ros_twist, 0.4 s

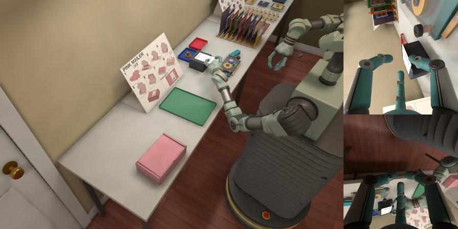R 313 -261 173, 6 37 -93, 17 91 38, 22, tips 0 -19 147, 16 10 147, -16 9 147. L 665 -156 102, 68 -71 -21, -35 -6 -93, 42, tips 0 29 147, 25 -14 147, -25 -15 146. Base. Camera -26 1021 1105, 44 -49 -75, -75 -66 0

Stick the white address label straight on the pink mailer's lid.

right_twist: {linear: {x: 0.000, y: 0.001, z: 0.000}, angular: {x: 0.00, y: 0.00, z: 0.00}}
right_gripper: {position: 0.021}
right_thumb: {thumb_x: 0.000, thumb_y: 0.000, thumb_z: 0.000}
right_index: {index_x: 0.000, index_y: 0.000, index_z: 0.000}
right_middle: {middle_x: 0.000, middle_y: 0.000, middle_z: 0.000}
left_twist: {linear: {x: 0.049, y: -0.040, z: -0.020}, angular: {x: 0.00, y: 0.00, z: 0.00}}
left_gripper: {position: 0.041}
left_thumb: {thumb_x: 0.000, thumb_y: 0.000, thumb_z: 0.000}
left_index: {index_x: 0.000, index_y: 0.000, index_z: 0.000}
left_middle: {middle_x: 0.000, middle_y: 0.000, middle_z: 0.000}
cmd_vel: {linear: {x: 0.000, y: 0.000}, angular: {z: 0.000}}
